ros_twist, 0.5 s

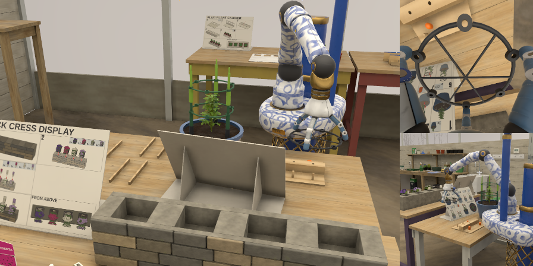R 484 280 223, 2 2 -100, 46 89 2, 142, tips 0 -101 134, 86 50 135, -86 50 135. Base. Camera 1732 667 769, -76 -53 -39, -57 82 0

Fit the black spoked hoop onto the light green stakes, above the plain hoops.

twist: {linear: {x: -0.037, y: -0.157, z: 0.169}, angular: {x: -0.01, y: -0.01, z: 0.17}}
gripper: {position: 0.142}
thumb: {thumb_x: 0.000, thumb_y: 0.000, thumb_z: 0.000}
index: {index_x: 0.000, index_y: 0.000, index_z: 0.000}
middle: {middle_x: 0.000, middle_y: 0.000, middle_z: 0.000}
cmd_vel: {linear: {x: 0.000, y: 0.000}, angular: {z: 0.000}}
